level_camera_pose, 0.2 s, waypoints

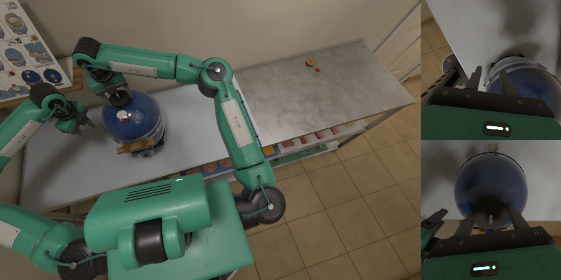R -356 621 461, 0 100 -1, 88 0 47, 73. L -492 689 359, -1 100 -1, 21 1 98, 40. Base. Camera 940, -1 91 41, 100 1 0
R411655365500600499588500547073 L377672340499600499521501598040 B500500500

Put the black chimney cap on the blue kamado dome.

R411655365500600499588500547100
